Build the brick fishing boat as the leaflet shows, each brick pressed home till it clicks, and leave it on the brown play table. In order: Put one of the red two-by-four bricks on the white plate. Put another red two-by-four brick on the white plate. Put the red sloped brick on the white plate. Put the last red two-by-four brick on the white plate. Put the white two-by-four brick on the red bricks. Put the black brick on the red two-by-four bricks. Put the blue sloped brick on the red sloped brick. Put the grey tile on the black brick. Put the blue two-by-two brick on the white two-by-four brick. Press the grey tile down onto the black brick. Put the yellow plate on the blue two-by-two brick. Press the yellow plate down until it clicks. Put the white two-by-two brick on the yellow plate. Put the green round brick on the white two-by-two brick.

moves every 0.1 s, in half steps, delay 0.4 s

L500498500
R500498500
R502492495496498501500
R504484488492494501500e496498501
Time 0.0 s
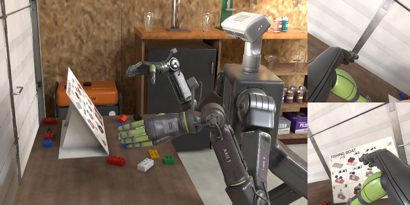C518 R487604653476538411408462508096t515488623i521606624m504606625r487607622l472604602e556661683 L489602496433538564570503571096t515512623i521394624m504394625r487393622l472396602e573654479

R508474480487490500500e496494506
R510464475482486498500e494492507
R515454467476482498500e491492503
R520448463470478498500e489492504
R525440459466474495500e488490507
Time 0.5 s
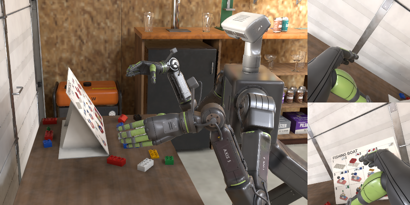C518 R488602651479534409408461507096t515488623i521606624m504606625r487607622l472604602e556661683 L489602496433538564570503571096t515512623i521394624m504394625r487393622l472396602e573654478

R531432457460468491500e486486507
R536424459457462486500e486484507
R540420464454456479500e482482509
R542418470452452473500e482482509
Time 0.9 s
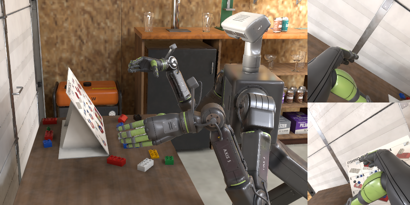C518 R492591643493516402407464501096t515488623i521606624m504606625r487607622l472604602e553659684 L489602496433538564570503571096t515512623i521394624m504394625r487393622l472396602e572654478

R542418476450448467500e484482510
R537416484449442459500e483480511 L501498502
R530418493450438450500e481478511
R517422500451434441500e483476511
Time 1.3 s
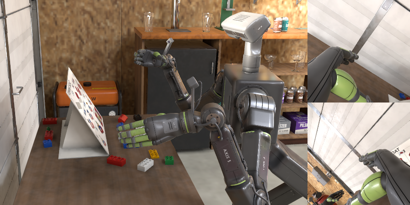C518 R501574634522483404405473483096t515488623i521606624m504606625r487607622l472604602e550655686 L489602496433538564570503571096t515512623i521394624m504394625r487393622l472396602e573654479

R501428504451428435500e483474513
R483436506454426427500e481472513
R462450506458424420500e484472514
R442464500459424413500e484470514
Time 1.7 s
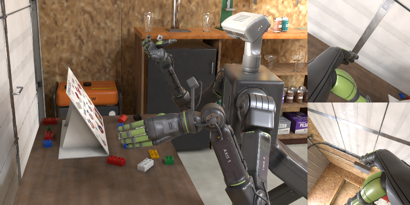C518 R509554633545440434414491450096t515488623i521606624m504606625r487607622l472604602e546650689 L489602496433538564570503571096t515512623i521394624m504394625r487393622l472396602e572654478

R424482492463424405500e485468516
R412502481463426401500e485466516
R402520472466430395500
R398540467466434391500
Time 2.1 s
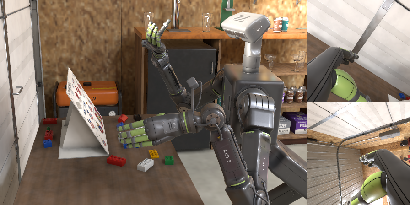C518 R503540635523404482454505411096t515488623i521606624m504606625r487607622l472604602e542644692 L489602496433538564570503571096t515512623i521394624m504394625r487393622l472396602e573654479

R402556466468442390500
R411568467467450388500
R424576473467460388500
R438582482469470388500
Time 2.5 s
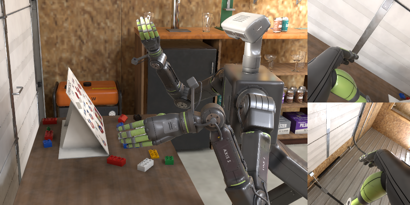C518 R480542631452412502509493401096t515488623i521606624m504606625r487607622l472604602e538636695 L489602496433538564570503571096t515512623i521394624m504394625r487393622l472396602e572654478

R454582496470480390500e496436525
R471576508469492394500e501434525
R488568519469500398500e505430526
R507556530470508402500e509434524
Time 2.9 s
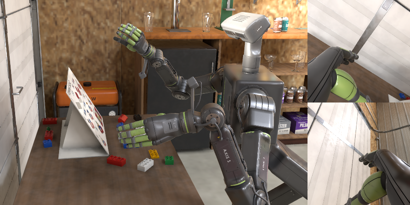C518 R460560623404475491520455413096t515488623i521606624m504606625r487607622l472604602e536624699 L489602496433538564570503571096t515512623i521394624m504394625r487393622l472396602e572654478

R520546537471514409500e509442518
R532534541473518414500e513444519
R542524544475520420500e518442519
R550510543476524428500e521446518 Le501500502
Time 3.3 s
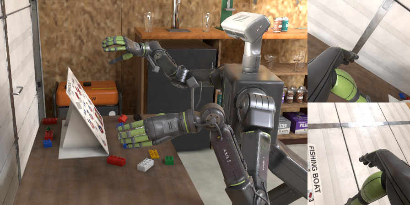C518 R455579625413547483480435426096t515488623i521606624m504606625r487607622l472604602e537610704 L489602496433538564570503571096t515512623i521394624m504394625r487393622l472396602e573654479

R555500544478524435500e520456514
R556492541481524443500e522458513
R554486538483522449500e521462511
R554484536486520456500e518468508
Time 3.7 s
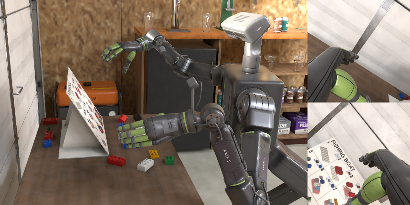C518 R465588634459588478429453447096t515488623i521606624m504606625r487607622l472604602e541599708 L489602496433538564570503571096t515512623i521394624m504394625r487393622l472396602e572654479

R548482531488518462500e518474508
R541482525491514469500e518478508
R535484519493512475500e512480504
R529488515495510481500
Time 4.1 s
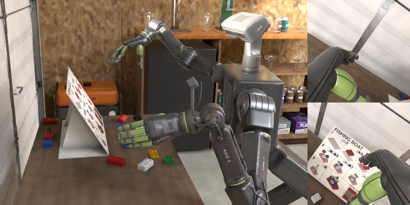C518 R476587641488595471410477464096t515488623i521606624m504606625r487607622l472604602e545591711 L489602496433538564570503571096t515512623i521394624m504394625r487393622l472396602e572654479

R521490511495506487500
R514494508497504492500
hold
hold
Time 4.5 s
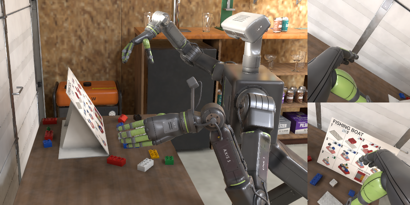C518 R486584646505594465403496475096t515488623i521606624m504606625r487607622l472604602e548587712 L489602496433538564570503571096t515512623i521394624m504394625r487393622l472396602e572654479

hold
hold
R500498500i499500500m500487500r500495501
Ri496500500m500461491r500472499l501485506
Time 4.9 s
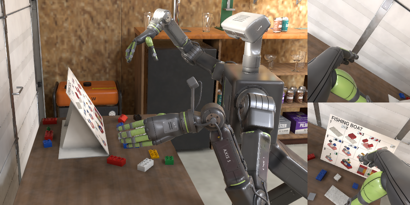C518 R488583648509593464403500477096t515488623i521606624m504606625r487607622l472604602e549587713 L489602496433538564570503571096t515512623i521394624m504394625r487393622l472396602e572654479

Ri495500500m501444468r501440477l505454502
Ri496500500m502454454r502442452l507437477
Rm502478460r505467448l506453454
Rr503493469l504482458
Rr500499492
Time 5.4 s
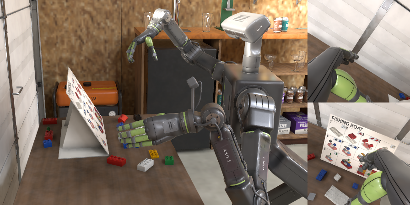C518 R488583648509593464403500477083t515488623i518606624m504566614r485573619l473585609e549587713 L489602496433538564570503571096t515512623i521394624m504394625r487393622l472396602e572654479

Rr500500498l501500496
Rr499500497l501501497 Le509496495
Rl500501498 Le529484481
Rl500500499 Le546472468
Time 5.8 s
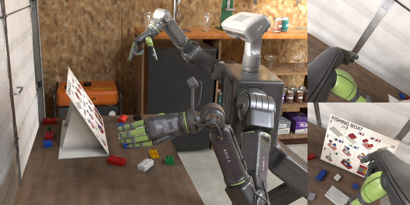C518 R488583648508593464403500477072t515488623i516605624m506544575r491540569l478538562e549587713 L489602496433538564570503571096t515512623i521394624m504394625r487393622l472396602e572654479

Rl500500499 Le549466465
L502500499e546466468
Le543464471
Le530476483
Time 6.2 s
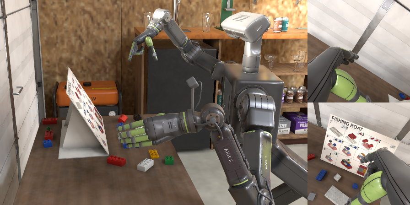C518 R488583648509593464403500477072t515488623i516605624m506544575r490540566l479539560e549587713 L489602496433538564570503571096t515512623i521394624m504394625r487393622l472396602e578650475

hold
Rl500500501
hold
hold
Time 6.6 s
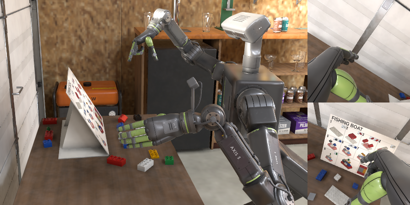C518 R488583648508593464403500477072t515488623i516605624m506544575r490540566l479539559e549587713 L489602496433538564570503571096t515512623i521394624m504394625r487393622l472396602e586644469

hold
Li499500500m500508500r500503501
Li497500500m500530494r500525500l501510505
Li495500500m501553474r501555484l504540505
Li495500500m502551453r502559458l507562483
Lm502530457r502538446l506552456
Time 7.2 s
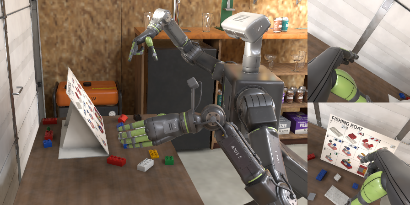C518 R488583648508593464403500477072t515488623i516605624m506544575r490540566l478539560e549587713 L489602496433538564570503571096t515512623i521394624m504396625r487394622l472396602e586644469

Lr501512462l503524456
Ll500502474
Lm500500498l500499494
Lr501500499l501500498
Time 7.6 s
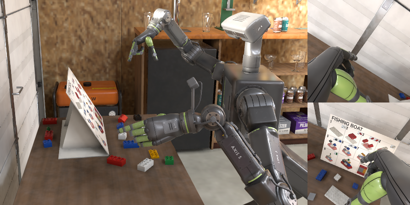C518 R488583648508593464403500477072t515488623i516605624m506544575r490540566l478539560e549587713 L489602496433538564570503571072t515512623i515395624m506456578r489460575l479462576e586644469

Ll501500498
hold
hold
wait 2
L491512522496512495500t500499500i500501500
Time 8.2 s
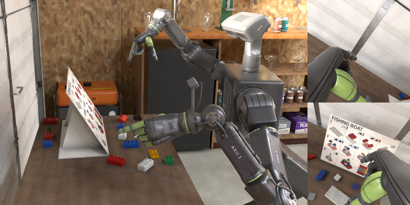C518 R488583648508593464403500477072t515488623i516605624m506544575r490540566l478539560e549587713 L489602496433538564570503571072t515512623i515395624m506457574r490460566l479461560e586644469

L484528542490522491500
L479538553488530490500
L476542558487532488500
L476544562485534488500
L476542562484534491500
L476542562484534491500e473442474
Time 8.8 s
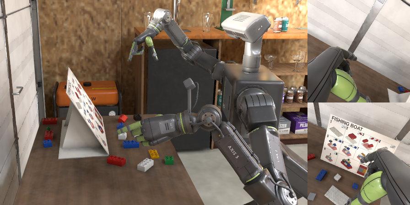C518 R488583648508593464403500477072t515488623i516605624m506544575r490540566l478539560e549587713 L487607502442543569577503563070t515511623i515396624m506457574r490460566l479461560e585641467

L476544562482534492500e465434475
L476544562483534494500e454444485
L476544562483534495500e442476500
L476542562482532496500e427516521
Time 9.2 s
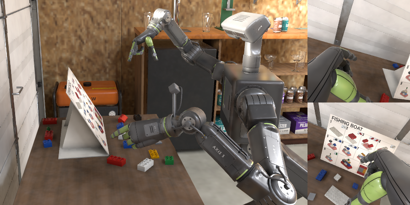C518 R488583648508593464403500477072t515488623i516605624m506544575r490540566l478539560e549587713 L483617516465555575591502541070t515511623i515396624m506457574r490460566l479461560e580631462

L475544565480534497500
L475542567480534499500
L475542567481534501500
L478542568481534501500
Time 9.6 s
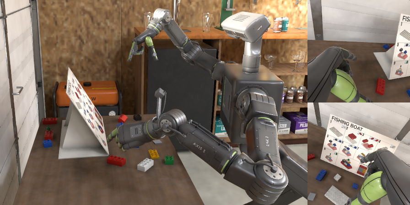C518 R488583648508593464403500477072t515488623i516605624m506544575r490540566l478539560e549587713 L478628530489568573599501514070t515511623i515396624m506457574r490460566l479461560e568626462

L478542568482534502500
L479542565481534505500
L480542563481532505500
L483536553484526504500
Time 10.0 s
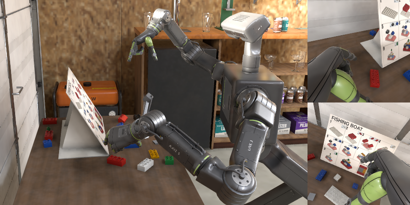C518 R488583648509593464403500477072t515488623i516605624m506544575r490540566l478539560e549587713 L473637543506576564600500491070t515511623i515396624m506457574r490460566l479461560e551634472

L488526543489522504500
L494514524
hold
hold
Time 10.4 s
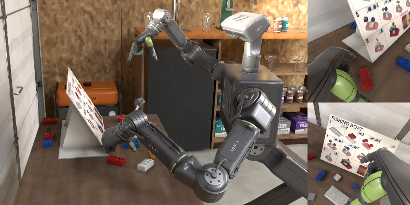C518 R488583648509593464403500477072t515488623i516605624m506544575r490540566l478539560e549587713 L469647556518585550594500467070t515511623i515396624m506457574r490460566l479461560e539637483

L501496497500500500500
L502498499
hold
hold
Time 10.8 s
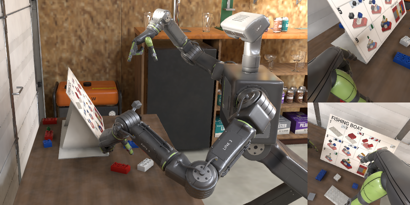C518 R488583648509593464403500477072t515488623i516605624m506544575r490540566l478539560e549587713 L468650560521587546592500460070t515511623i515396624m506457574r490460566l479461560e536638486

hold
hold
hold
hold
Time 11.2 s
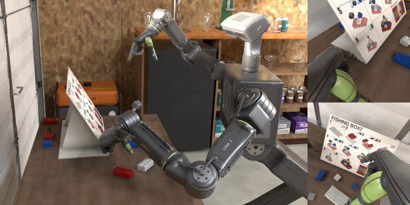C518 R488583648509593464403500477072t515488623i516605624m506544575r490540566l478539560e549587713 L468650560521587546591499460070t515511623i515396624m506457574r490460566l479461560e536638486

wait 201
L508498480
L513500461
L521502441
L526504431501498502500
L526504431
L522504439
L516502451
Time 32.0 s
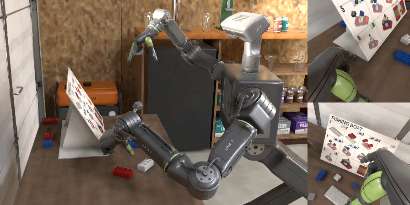C518 R488583648509593464403500477072t515488623i516605624m506544575r490540566l478539560e549587713 L470651555521587546591499460070t515511623i515396624m506457574r490460566l479461560e541637481

L512500464
L508498480
hold
hold
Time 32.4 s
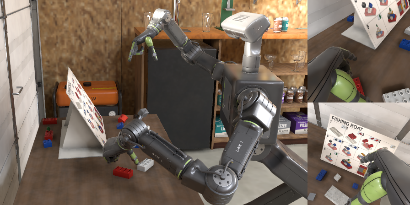C518 R488583648509593464403500477072t515488623i516605624m506544575r490540566l478539560e549587713 L474652541519587546592500461070t515511623i515396624m506457574r490460566l479461560e550635473

hold
hold
hold
hold
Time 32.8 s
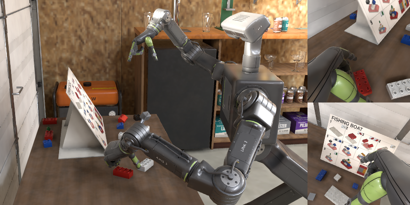C518 R488583648509593464403500477072t515488623i516605624m506544575r490540566l478539560e549587713 L475652537520587546592500460070t515511623i515396624m506457574r490460566l479461560e552634472

L503496501
hold
hold
L502498499
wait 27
L502500499t500498501i500501501
L502514499t500490502i500511502
L502528499500498500500t500491501i500510501
L502534499
L502530499t500497500i500504500
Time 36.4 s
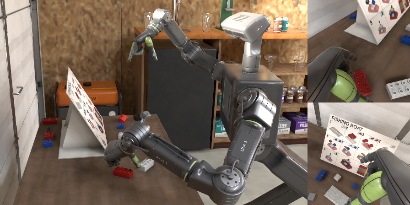C518 R488583648509593464403500477072t515488623i516605624m506544575r490540566l478539560e549587713 L476652537520587546592500460070t515511623i515395624m506457574r490460566l479461560e552634472

L502518499t500496500i500506500
Lt500495500i500506500
Lt500496500i500505500
Lt500496500i500506500
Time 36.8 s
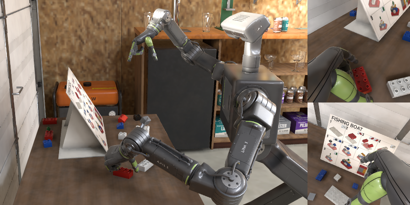C518 R488583648509593464403500477072t515488623i516605624m506544575r490540566l478539560e549587713 L476658537519587546592500461056t515502624i515406625m506457574r490460566l479461560e554636472

Lt500496500i500506500
Lt500496500i500505500
Lt500496500i500505500
Lt499500500i500501500
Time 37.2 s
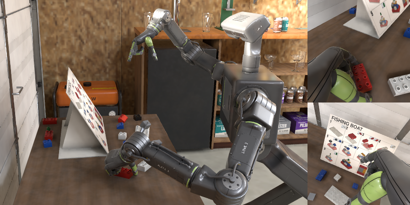C518 R488583648509593464403500477072t515488623i516605624m506544575r490540566l478539560e549587713 L476660537519587546592500461046t515497625i515414625m506457574r490460566l479461560e554636472

Lt500494500i500506500m500500499r500500499l500499499
Lt501489500i501511499m500500497r500500497l500500497
Lt501485500i501515499l501500497
Lm500500497r500500497l501500497
L501494502t501484499i501515498m500500497r500500497l501499497
L501476502m500500497
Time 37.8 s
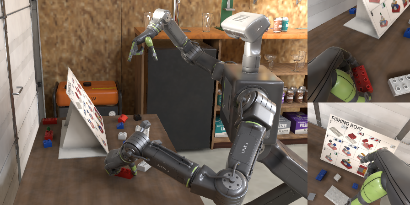C518 R488583648509593464403500477072t515488623i516605624m506544575r490540566l478539560e549587713 L476659537519587546592500461041t515494624i515419625m506456574r490460566l479461559e554636472

L503456508500496500500m500500497r500500497l500500498
L504448533500490500500m500500497r499500497l500500498
L504452563500486500500
L503460582500484500500m500500497r500499498l500499498
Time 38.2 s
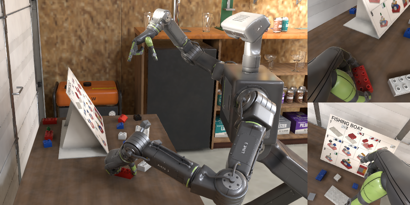C518 R488583648509593464403500477072t515488623i516605624m506544575r490540566l478539560e549587713 L476659537519587546592500461040t515493625i515420625m506456570r491460562l479460555e553636472

L503466590500482500500
L504468592500482500500
L505470590500482500500m500499498r499499499l500499499
L505472583501484502500
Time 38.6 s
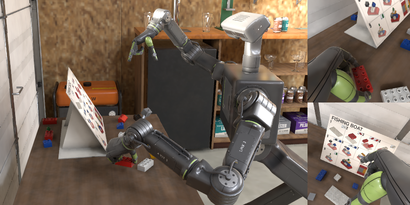C518 R488583648509593464403500477072t515488623i516605624m506544575r490540566l478539560e549587713 L476649547516587547595500469040t515493625i515420625m506456566r490460559l479460553e547635475

L503474571501486502500
L504478556500488500500t500485499r500499499
L504486539500492500500
L503492520
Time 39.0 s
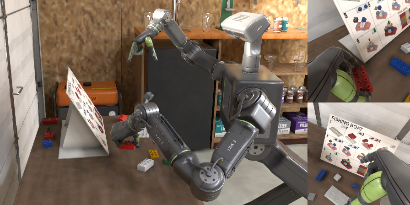C518 R488583648509593464403500477072t515488623i516605624m506544575r490540566l478539560e549587713 L476642566509587549598500481040t515493625i515420625m506456563r490459557l479459552e536637486

hold
hold
hold
hold
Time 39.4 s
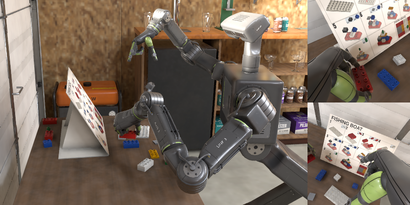C518 R488583648509593464403500477072t515488623i516605624m506544575r490540566l478539560e549587713 L476639577505587549599500489040t515493624i515420625m506455563r490458556l478459551e530638494

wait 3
B500499501
B499496504
B497491509
B496486514
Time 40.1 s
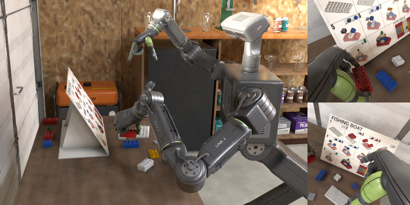C518 R488583648509593464403500477072t515488623i516605624m506544575r490540566l478539560e549587713 L476639578505587549599500489040t515493624i515420625m506455563r490458556l478459551e530638494

B495481518
L501498502 B494477523
B493473527
B492468532
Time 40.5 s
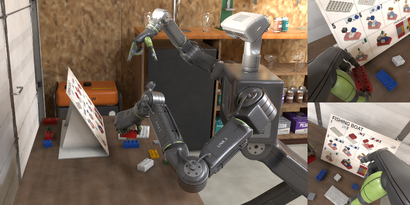C518 R487583648510593464403500474072t515488623i516605624m506544575r490540566l478539560e547587715 L478639578504587550600500492040t515493624i515420625m506455563r490458556l478459551e533638495

B491463536
B490459540
B489455544
B488452547
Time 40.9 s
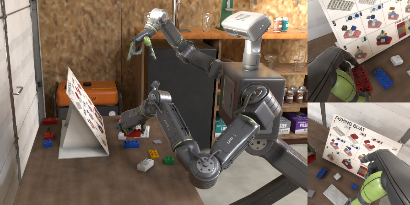C518 R486583651513593465406500466072t515488623i516605624m506544575r490540566l478539560e540587722 L482639580500587550600500500040t515493624i515420625m506455563r490458556l478459551e544638502

B488448551
B487445554
B486442558
B486439560
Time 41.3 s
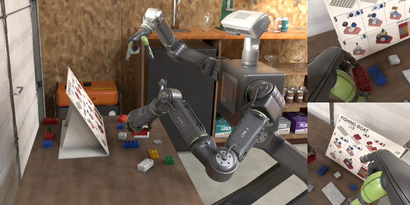C518 R484583655517593467411500455072t515488623i516605624m506544575r490540566l478539560e528587733 L489639584494587549599500512040t515493624i515420625m506455563r490458556l478459551e560638515

B486436563
B486434564
R500498500 B485432567
B484431568
